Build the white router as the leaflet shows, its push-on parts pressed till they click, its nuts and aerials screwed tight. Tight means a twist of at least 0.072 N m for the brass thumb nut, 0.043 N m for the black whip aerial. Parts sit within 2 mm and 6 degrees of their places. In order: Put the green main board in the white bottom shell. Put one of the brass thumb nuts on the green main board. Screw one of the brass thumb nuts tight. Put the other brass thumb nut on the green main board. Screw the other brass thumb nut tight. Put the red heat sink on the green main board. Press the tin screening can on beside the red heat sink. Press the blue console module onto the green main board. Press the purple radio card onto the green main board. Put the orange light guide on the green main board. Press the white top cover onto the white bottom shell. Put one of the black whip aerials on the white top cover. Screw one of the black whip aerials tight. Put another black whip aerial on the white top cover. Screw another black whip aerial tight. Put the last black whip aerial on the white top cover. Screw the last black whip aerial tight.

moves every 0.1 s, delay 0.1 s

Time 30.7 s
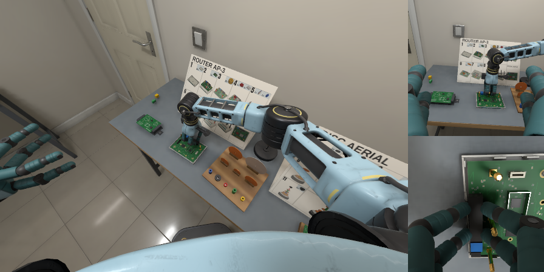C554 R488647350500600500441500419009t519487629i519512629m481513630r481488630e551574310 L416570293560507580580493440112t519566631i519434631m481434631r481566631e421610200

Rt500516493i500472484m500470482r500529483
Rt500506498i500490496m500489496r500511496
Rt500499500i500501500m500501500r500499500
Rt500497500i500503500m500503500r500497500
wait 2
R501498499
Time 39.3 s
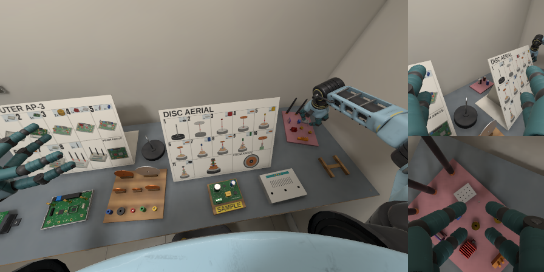C554 R630634370536591522554500416021t519482631i519519631m481519631r481481631e614564284 L416570293560507580580493440112t519566631i519434631m481434631r481566631e421610200

hold
R500500499
hold
hold
R500510500
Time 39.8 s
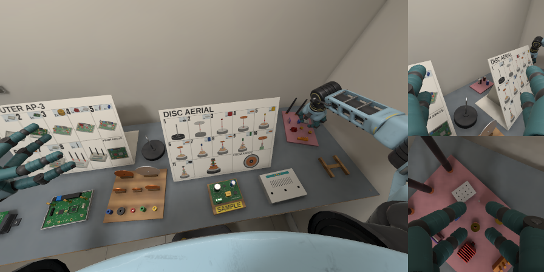C554 R630636370536591523554500416021t519482631i519519631m481519631r481481631e613564284 L416570294560507580580493440112t519566631i519434631m481434631r481566631e421610200

R500519501
R500526501
R500525500
R499517499
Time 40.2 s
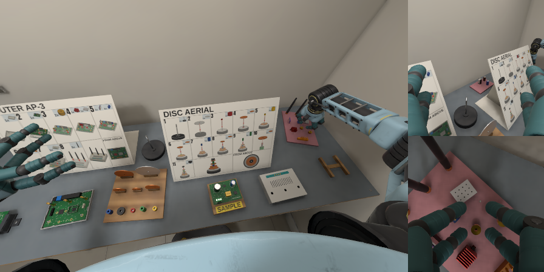C554 R630642370536591522554500416021t519482631i519519631m481519631r481481631e611567286 L416570294560507580580493440112t519566631i519434631m481434631r481566631e421610200

Rt500504500i500496500m500496500r500505500
hold
Ri500496500m500496500
Rt500500501i500499500m500499500r500502499
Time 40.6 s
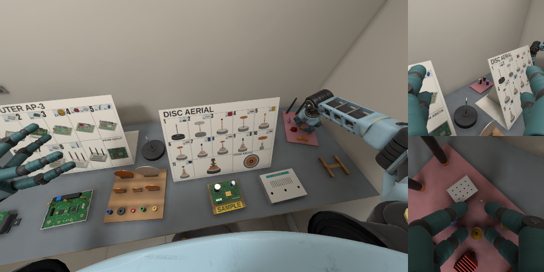C554 R630645370536591523554500416015t519485631i519516631m481516631r481483631e611568286 L416570293560507580580493440112t519566631i519434631m481434631r481566631e421610200

R500501499500499500500t500503499i500494498m500494498r500507497
Rt500505498i500492497m500492497r500510496
R500500499500500500500r500509497
Rt500503499m500493498
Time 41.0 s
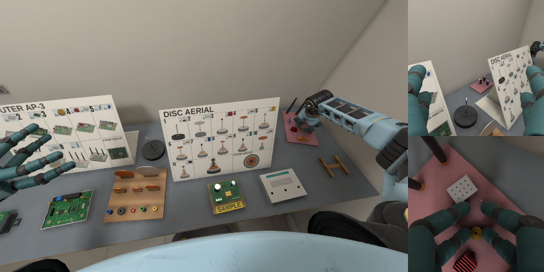C554 R630645370536591523554500416006t519488630i519510629m481514630r481487630e611568286 L416570294560507580580493440112t519566631i519434631m481434631r481566631e421610200

R500499500500500500500
R500497500i500499500
R500494499
R500490499
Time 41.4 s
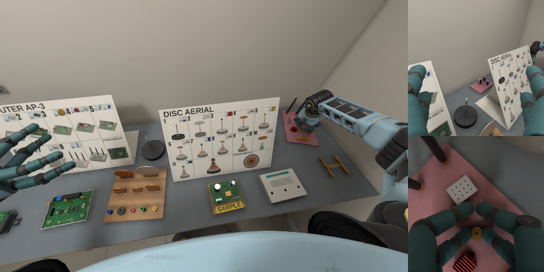C554 R630645371536591523554500416001t519490629i519507628m481514630r481487630e611568286 L416570294560507580580493440112t519566631i519434631m481434631r481566631e421610200

R500488498
hold
R499494499
hold
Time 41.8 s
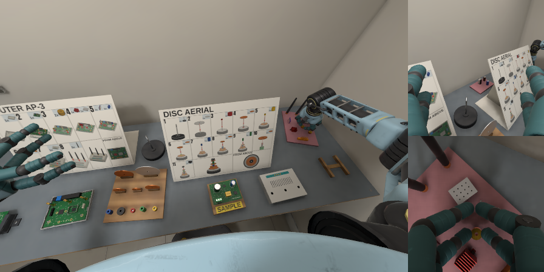C554 R630642370536591523554500416001t519490629i519507628m481514630r481487630e612567285 L416570293560507580580493440112t519566631i519434631m481434631r481566631e421610200

hold
hold
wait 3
R500499498
R499499498
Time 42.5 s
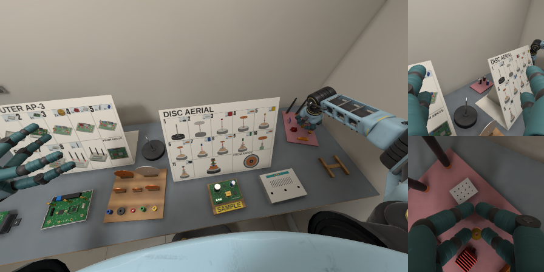C554 R630641370536591523554500416001t519490629i519507628m481514630r481487630e612567285 L416570293560507580580493440112t519566631i519434631m481434631r481566631e421610200

hold
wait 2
R500483499
R500465499
R500442499
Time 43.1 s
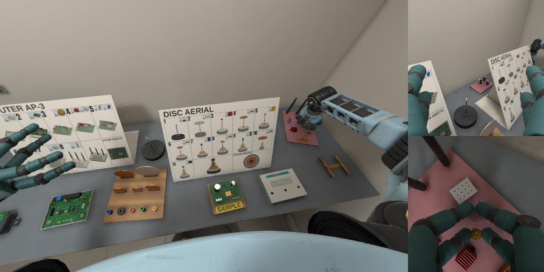C554 R629638370536591523554500416001t519490629i519507628m481514630r481487630e613565284 L416570293560507580580493440112t519566631i519434631m481434631r481566631e421610200

R500427499e511475491
R500416499499499501500e509472494
R499412498499498502500e507475495
R494411495498496503500e506476494
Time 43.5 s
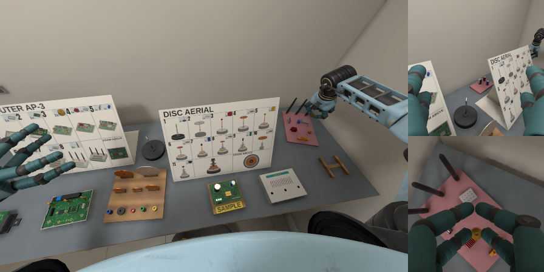C554 R629615370535591523555500416000t519490629i519507628m481514630r481487630e616557282 L416570294560507580580493440112t519566631i519434631m481434631r481566631e421610200

R488413489497493503500e505480494
R475422478497491504500
R461435466496489505500
R448455456496487505500
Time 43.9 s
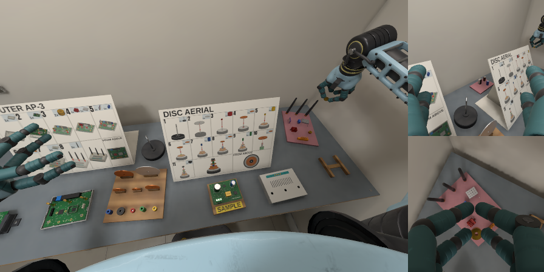C554 R623590365529593524562501421000t519490629i519507628m481514630r481487630e619551277 L416570293560507580580493440112t519566631i519434631m481434631r481566631e420610200

R439473448496486506500
R434487444496485506500
R431494442496485507500
R430498442495484508500
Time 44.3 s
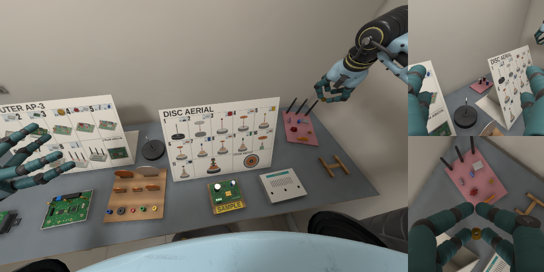C554 R604583350521594526573503432000t519490629i519507628m481514630r481487630e623550269 L416569294560507580580493440112t519566631i519434631m481434631r481566631e420610200

R430499442496483508500
R428500444496483508500
R426500447497483508500
R423500452497483508500
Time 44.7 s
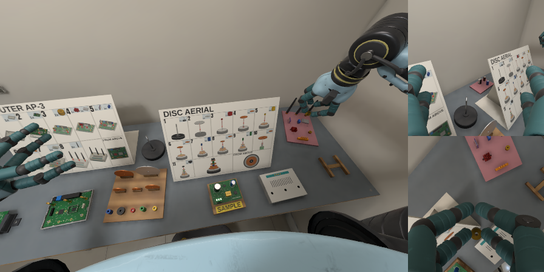C554 R582583334509596526583507445000t519490629i519507628m481514630r481487630e625549263 L416569294560507580580493440112t519566631i519434631m481434631r481566631e420610200

R421500457498482509500
R418499463498482508500
R416499469499482508500e482500543
R414499474500483508500e475500553
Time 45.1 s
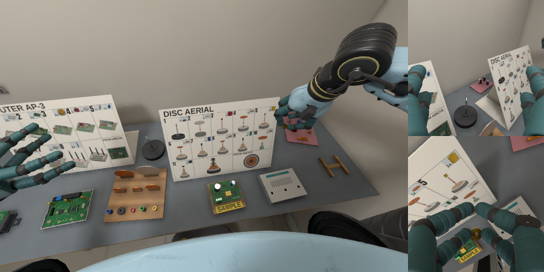C554 R557583322497597525591513461000t519490629i519507628m481514630r481487630e622550271 L416570294560507580580493440112t519566631i519434631m481434631r481566631e421610200

R413499477500484508500e466499560
R412499478501485508500e457499563
R411499479501486507500e446498565
R411499479502486507500e437499562
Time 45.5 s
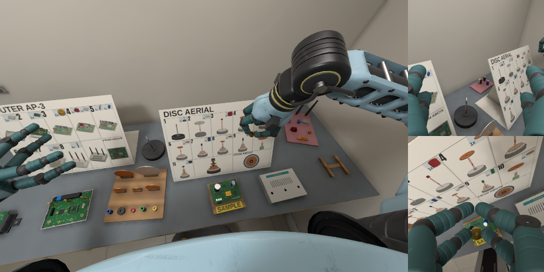C554 R530583316487596525595519477000t519490629i519507628m481514630r481487630e610549291 L416570294560507580580493441112t519566631i519434631m481434631r481566631e421610200

R413503480501488506500e431499556
R421513481501489506500e435502544
R433525483501492505500e444508533
R455535487
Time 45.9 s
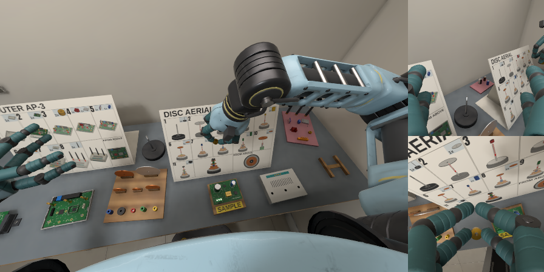C554 R505586311480595524596524488000t519490629i519507628m481514630r481487630e591549306 L416570294560507580580493440112t519566631i519434631m481434631r481566631e421610200

R475540492501497503500
R490536495
R498528497
R500517498
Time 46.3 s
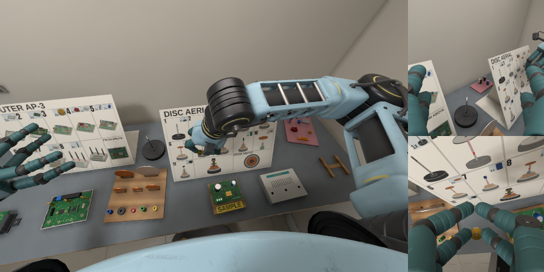C554 R499597309477594525596526490000t519490629i519507628m481514630r481487630e586554308 L416570293560507580580493440112t519566631i519434631m481434631r481566631e421610200

hold
hold
hold
hold
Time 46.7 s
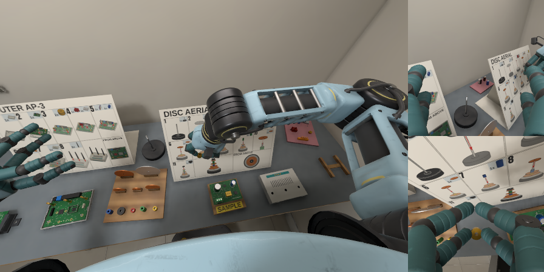C554 R499599309477594525596526491000t519490629i519507628m481514630r481487630e586556308 L416570294560507580580493440112t519566631i519434631m481434631r481566631e421610200

hold
hold
hold
R501500500
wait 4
B500502505
B501505515
B502510528
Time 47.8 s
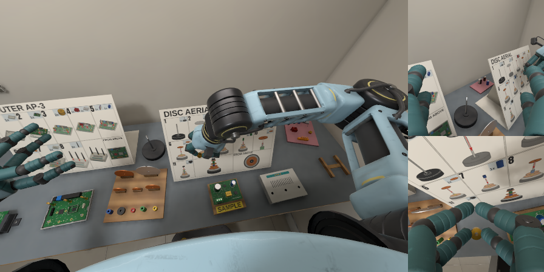C554 R499599309476594525596527491000t519490629i519507628m481514630r481487630e585556309 L416569294560507580580493440112t519566631i519434631m481434631r481566631e420610199

B502514540
B502518550
B503521559
R500499498 B503523566
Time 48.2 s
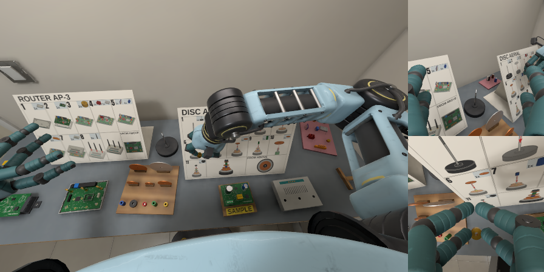C554 R499599309476594525596527491000t519490629i519507628m481514630r481487630e583556310 L416570293560507580580493440112t519566631i519434631m481434631r481566631e420610198

B503525573
B503527578
B503529581
B503529582
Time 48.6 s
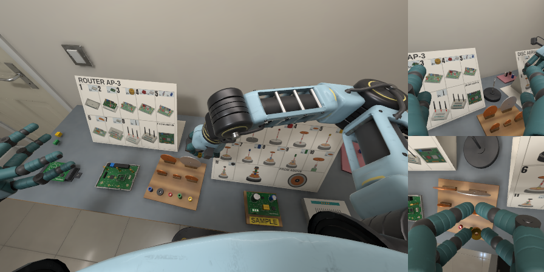C554 R499599309476594525596527491000t519490629i519507628m481514630r481487630e582556310 L416569293560507580580493440112t519566631i519434631m481434631r481566631e420610197

B503529581
B503528579
B503526575
B503524569
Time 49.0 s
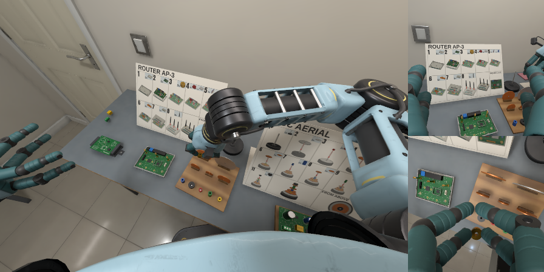C554 R499599309477594525596526491000t519490629i519507628m481514630r481487630e583556310 L416570293560507580580493440112t519566631i519434631m481434631r481566631e421610197

B503522561
B503519552
B502515543
B501511532
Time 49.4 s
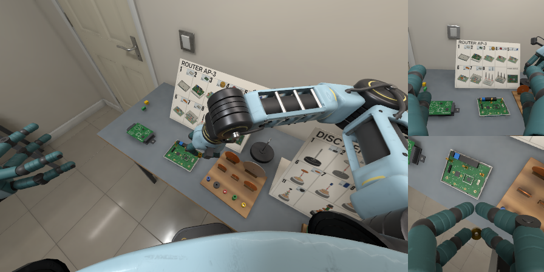C554 R499599309477594525596526491000t519490629i519507628m481514630r481487630e586556309 L416570293560507580580493440112t519566631i519434631m481434631r481566631e421610199

B501507520
B501503509
hold
hold
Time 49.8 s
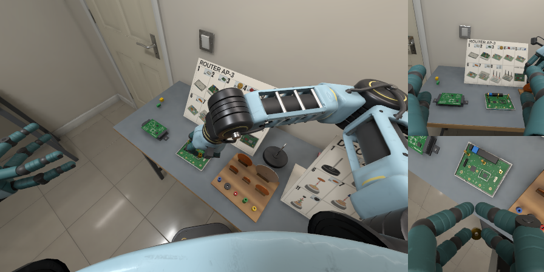C554 R499599310477594525596526491000t519490629i519507628m481514630r481487630e587556308 L416570294560507580580493440112t519566631i519434631m481434631r481566631e421610200

hold
hold
R492506508501499499500
R483514518503497497500
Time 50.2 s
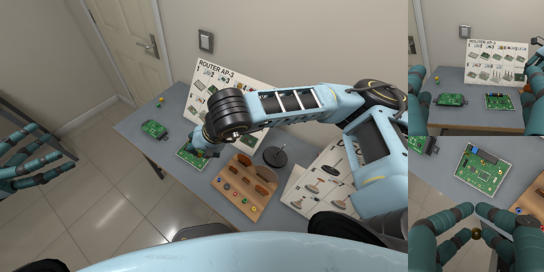C554 R499599310477594525596526491000t519490629i519507628m481514630r481487630e586556308 L416570294560507580580493440112t519566631i519434631m481434631r481566631e421610200

R470525532506494495500
R460533542508492492500
R454541548511490489500
R452548549512488488500
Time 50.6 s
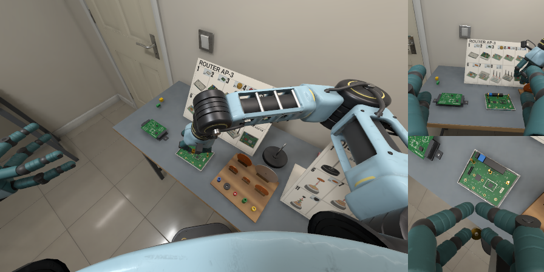C554 R490607320481594528598521498000t519490629i519507628m481514630r481487630e574558312 L416570294560507580580493440112t519566631i519434631m481434631r481566631e421610200

R457556544513487487500
R464562538512488488500
R475562527511490490500
R485558517509492493500
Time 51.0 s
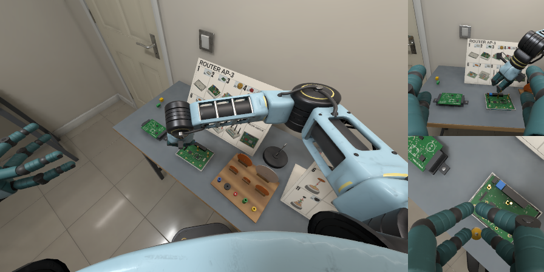C554 R477624334490593537599506512000t519490629i519507628m481514630r481487630e557564313 L416570293560507580580493440112t519566631i519434631m481434631r481566631e421609200

R493547508
R498536502
R500522500
R501512499501499500500
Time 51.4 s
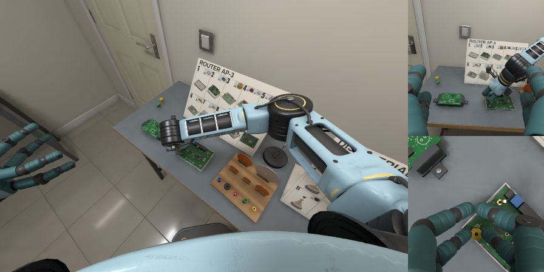C554 R474639337493591541599500517000t519490629i519507628m481514630r481487630e552569311 L416570293560507580580493440112t519566631i519434631m481434631r481566631e421610200

R501505499
hold
hold
hold
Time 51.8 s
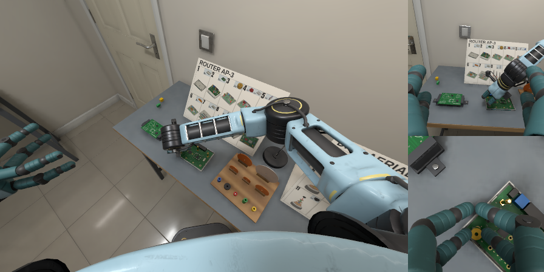C554 R474641337493591542598500518000t519490629i519507628m481514630r481487630e552570311 L416570293560507580580493440112t519566631i519434631m481434631r481566631e421610200

R503500499503500500500
R503501499506500501500
R503503499506500501500
R502504499
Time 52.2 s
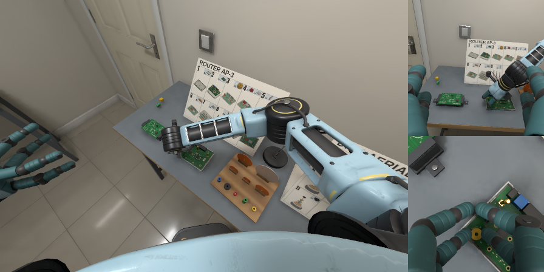C554 R474641337492589546598500518000t519490629i519507628m481514630r481487630e552570311 L416570293560507580580493440112t519566631i519434631m481434631r481566631e421610200

R502505499
R502505499
R501504500
R501504500
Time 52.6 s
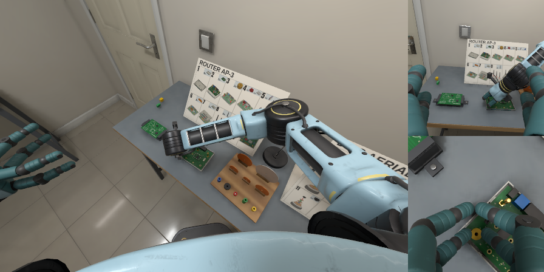C554 R475643337492588547598500518000t519490629i519507628m481514630r481487630e552571311 L416570293560507580580493440112t519566631i519434631m481434631r481566631e421610200

hold
hold
R501500499t500498501i500503501m500496499r500503499
Rt500494501i500507502m500501500r500499500
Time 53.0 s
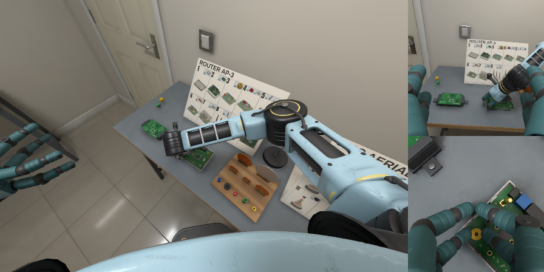C554 R475644337492588547598499518001t519490629i519507628m481514630r481487630e552571311 L416570293560507580580493440112t519566631i519434631m481434631r481566631e421610200

Rt500492502i500510503m500504501r500495501
Ri500509502
Rm500504500r500496501
R501499499m500502500
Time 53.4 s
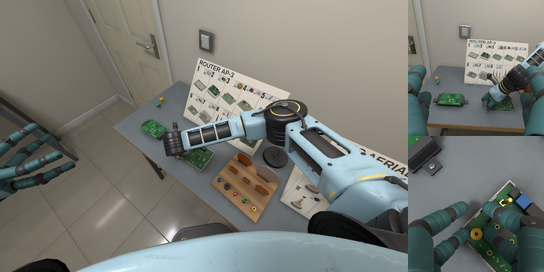C554 R475644337492588547598500518018t519483631i519517631m481517631r481483631e552571311 L416570293560507580580493440112t519566631i519434631m481434631r481566631e421610200

R501494499r500499500
R501489499500497500500
R499489499497479498500
R497493499493457497500t500505500i500495500m500495500r500504500
